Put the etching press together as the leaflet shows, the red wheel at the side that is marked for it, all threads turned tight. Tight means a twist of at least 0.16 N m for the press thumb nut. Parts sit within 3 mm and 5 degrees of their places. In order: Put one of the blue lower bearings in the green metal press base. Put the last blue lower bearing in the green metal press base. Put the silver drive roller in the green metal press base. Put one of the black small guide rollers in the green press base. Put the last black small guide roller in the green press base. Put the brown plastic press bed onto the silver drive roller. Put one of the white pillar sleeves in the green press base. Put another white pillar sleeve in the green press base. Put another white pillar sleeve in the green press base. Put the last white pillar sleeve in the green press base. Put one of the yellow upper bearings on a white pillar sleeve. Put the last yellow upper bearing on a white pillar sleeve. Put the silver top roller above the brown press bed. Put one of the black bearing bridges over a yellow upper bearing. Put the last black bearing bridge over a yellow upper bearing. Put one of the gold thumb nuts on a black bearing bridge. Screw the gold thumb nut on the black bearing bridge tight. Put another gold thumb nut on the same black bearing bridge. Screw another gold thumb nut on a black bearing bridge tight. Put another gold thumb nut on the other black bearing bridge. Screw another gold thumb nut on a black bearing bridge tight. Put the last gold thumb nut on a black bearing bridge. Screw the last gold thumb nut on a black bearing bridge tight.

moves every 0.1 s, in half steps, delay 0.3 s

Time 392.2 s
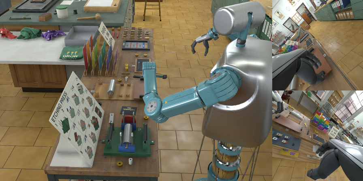C532 R601688655500600500414500551060t515510624i521584625m504585625e685674635 L519716590500600500499500400028t515474624i523432625m507432626e522686498

hold
hold
hold
hold
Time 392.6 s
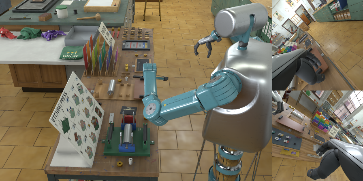C532 R604688650500600500415500553060t515510624i521584625m504585625e687674626 L520716587500600500496500400028t515474624i523432625m507432626e521686493

hold
hold
hold
hold
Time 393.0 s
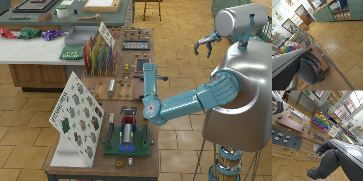C532 R604688650500600500415500553060t515510624i521584625m504585625e687674626 L520716587500600500496500400028t515474624i523432625m507432626e521686494

Re489518498
Re480530498
R497502501t500504500i500497500m500497500e478528498 L497500501t500503500i500498500m500498500
R481506500497506501500t500510500i500492500m500492500e482508508 L485502510
R462512501496512502500t500513500i500488500m500488500 L470504519t500502500
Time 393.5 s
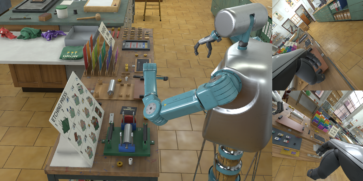C532 R604688650500600500415500553060t515510624i521584625m504585625e686675626 L520716587500600500496500400028t515474624i523432625m507432626e521686494

R434522501492520505500t500502500i500496500m500495500e468482534 L454508531
R411530501490528508500t500509498i500494499m500498499e450478545 L445510537
R401532502492532509500t499500500i500498500m500498500e436482546 L450508533
R401532502491532511500t500502500i500496500m500496500e420508534 L462504524
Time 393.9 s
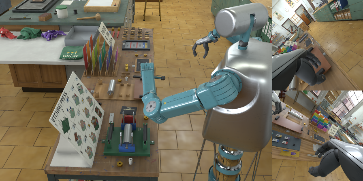C532 R598689650499600498419500558040t515520624i521575625m504575625e682677628 L516717590500600500496500400032t515477624i524430625m507430626e521684495

R397534501490534513500t500501501e399546514 L478504513
R386538500490536513500t501510499i500494499
R380538498492538514500t502524494i500485496m500493498
R378540497493538516500t500503500i500498500m500499500 L500500500
